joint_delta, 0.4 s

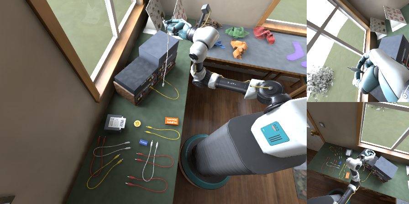R joints 56 42 108 -14 -102 123, 464 -567 641, 93 -35 -11, -37 -89 -25, 1, tips 17 35 106, 19 57 109, 7 45 64, -10 43 56, -22 42 51. Torso joints 366. Base. Camera 658 53 1054, -13 -46 -88, -98 20 3

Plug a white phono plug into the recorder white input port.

R561278409310563443499t501504498i500496497m500500500r500500500l501499500 B500500500
